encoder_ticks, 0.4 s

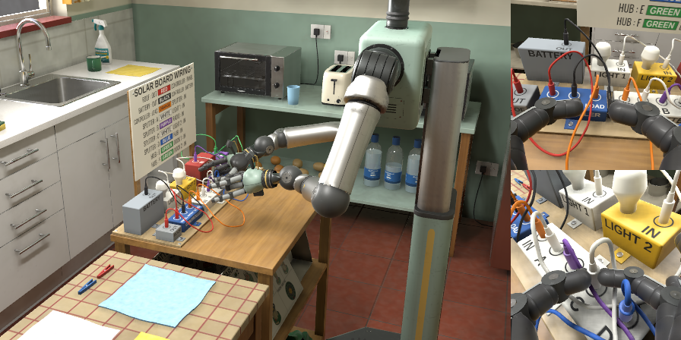R joints 16 10 -11 69 -42 -10 98, 660 -45 72, 61 69 -39, 73 -68 -6, 5, tips 0 -13 131, 23 78 145, 0 9 132, -23 77 145. L joints 11 36 -72 109 63 -27 110, 543 149 159, 98 -3 -21, -4 -100 -1, 21, tips 0 20 129, 23 -102 129, 0 -18 130, -23 -103 129. Torso joints 853. Base. Camera -150 1865 947, 30 -88 -37, -95 -32 1
2226,2160,1923,2837,1565,1935,3169,5,0,-13,131,23,78,145,0,9,132,-23,77,145,2168,2463,1232,3291,2765,1746,3304,21,0,20,129,23,-102,129,0,-18,130,-23,-103,129,853,0,0,2048

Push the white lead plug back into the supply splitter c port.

2231,2160,1923,2812,1564,1949,3162,0,0,3,119,23,78,145,0,-15,113,-23,77,145,2169,2463,1233,3290,2763,1745,3305,21,0,20,129,23,-102,129,0,-18,130,-23,-103,129,852,0,0,2048
